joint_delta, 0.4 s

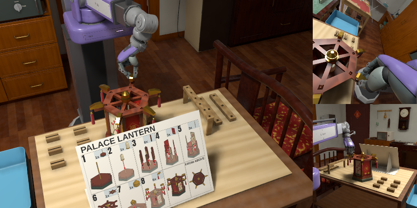R joints -11 96 59 -21 -110 125, 563 33 1041, 12 17 -98, -46 -86 -21, 9, tips 15 35 125, 23 59 121, 4 59 121, -9 31 78, -18 32 70. Torso joints 703. Base. Camera 1630 -281 1803, -72 28 -64, 37 93 -1

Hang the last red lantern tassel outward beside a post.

R498495502498499523491t501519493i499491497m501492496r500500500l500501501 B500500500
